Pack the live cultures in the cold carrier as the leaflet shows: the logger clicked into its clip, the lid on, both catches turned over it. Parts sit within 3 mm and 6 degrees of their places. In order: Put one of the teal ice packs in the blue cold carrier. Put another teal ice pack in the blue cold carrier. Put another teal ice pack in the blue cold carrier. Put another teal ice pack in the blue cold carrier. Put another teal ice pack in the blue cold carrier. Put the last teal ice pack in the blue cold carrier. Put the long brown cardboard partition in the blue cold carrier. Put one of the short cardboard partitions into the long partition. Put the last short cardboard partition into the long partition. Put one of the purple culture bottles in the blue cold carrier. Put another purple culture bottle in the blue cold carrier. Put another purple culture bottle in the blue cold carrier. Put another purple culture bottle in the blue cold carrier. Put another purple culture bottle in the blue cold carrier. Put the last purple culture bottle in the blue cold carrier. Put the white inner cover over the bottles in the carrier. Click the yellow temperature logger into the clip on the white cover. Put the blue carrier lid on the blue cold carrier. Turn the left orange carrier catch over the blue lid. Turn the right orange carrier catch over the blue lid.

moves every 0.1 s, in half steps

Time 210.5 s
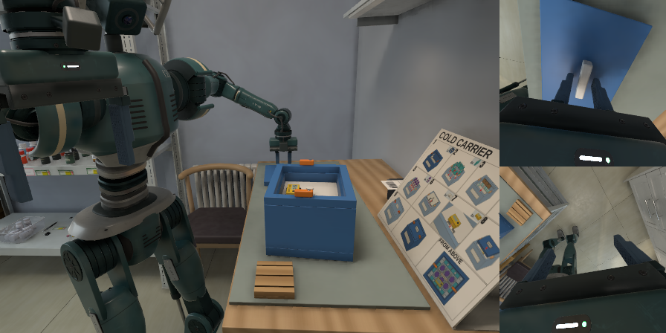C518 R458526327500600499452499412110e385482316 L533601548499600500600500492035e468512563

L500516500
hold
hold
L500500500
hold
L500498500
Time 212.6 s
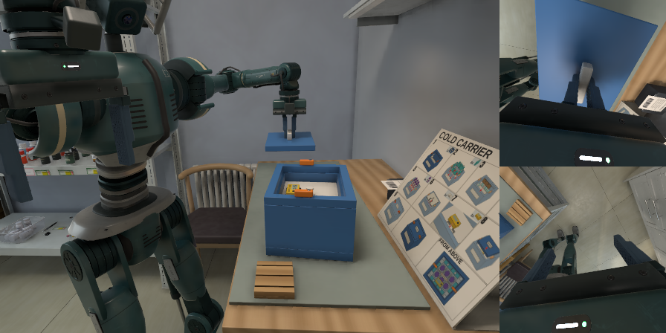C518 R458526327500600499452499412110e385482316 L535558507500600500599501489015e483510559

L507480376500506500500
L507480376497506500500
L506480374
Re500500500 L506480374500504500500e602492419
L507480376500504500500
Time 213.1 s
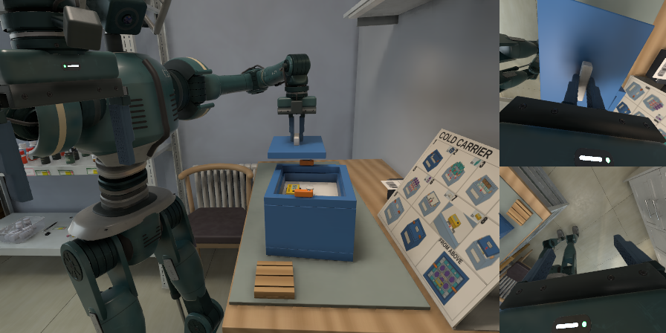C518 R458526327500600499452499412110e385482316 L537553474499600500599501484015e511510543

L509480374499506498500
L507482376
L505492383500504500500
L505506393
L504530419
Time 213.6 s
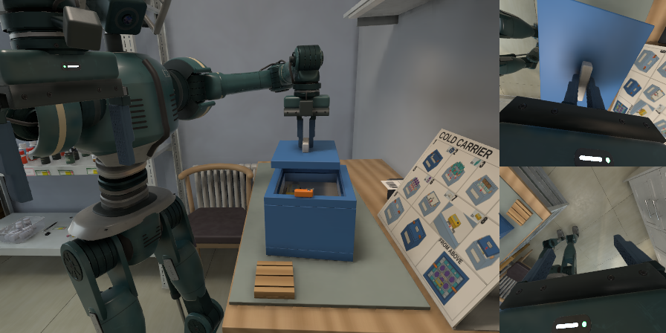C518 R458526327500600499452499412110e385482316 L538551442499600501598501481015e530508515

L503548446497502500500
L503548475
L504534492
L502520499e501502504
L500512500
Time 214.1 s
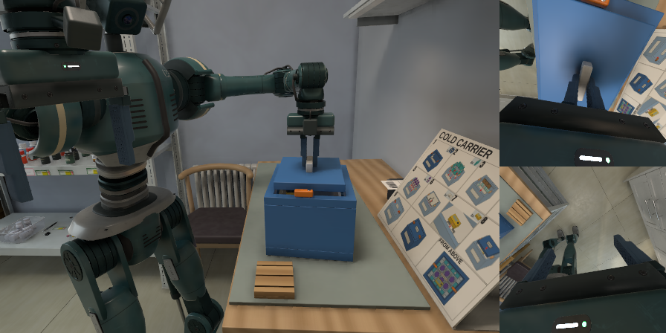C518 R458526327500600499452499412110e385482316 L539561434499600500598501480015e532511509

hold
hold
hold
L501500502
L501500502500500497500
L501502502
